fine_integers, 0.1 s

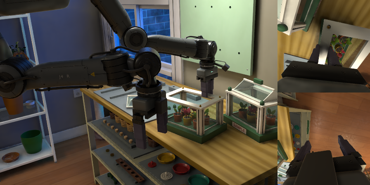R 463 22 254, 0 0 -100, 0 -100 0, 94. L 348 637 162, 0 -1 -100, -22 -98 1, 29. Base. Camera 910 -600 643, -58 75 -32, 80 59 -7
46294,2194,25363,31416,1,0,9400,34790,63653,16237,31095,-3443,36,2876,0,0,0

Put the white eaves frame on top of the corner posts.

46279,2224,25378,31416,1,0,9400,34790,63664,16262,31083,-3436,39,4376,-11,4,0
